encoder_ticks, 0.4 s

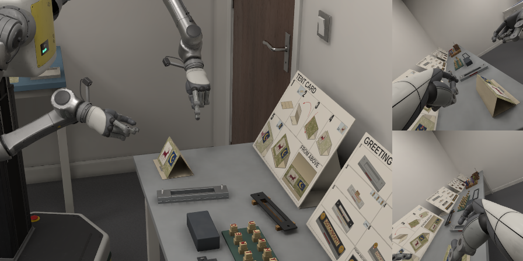R joints -18 27 -14 138 -31 -58 128, 493 -350 178, 88 32 -35, 34 -94 0, 23, tips 15 23 123, 17 79 124, 7 47 80, -11 43 71. L joints 112 14 -127 70 -145 -14 -83, 655 -165 148, 2 -22 -98, -39 90 -21, 0, tips 27 -85 103, 31 -118 131, 5 -44 70, -11 -41 63. Torso joints 721. Base. Camera 832 -2085 969, -8 91 -42, 100 9 -1
1847,2353,1885,3617,1698,1386,3506,23,15,23,123,17,79,124,7,47,80,-11,43,71,3323,2203,605,2849,396,1883,1098,0,27,-85,103,31,-118,131,5,-44,70,-11,-41,63,721,0,0,2048

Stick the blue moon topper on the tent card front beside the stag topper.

done
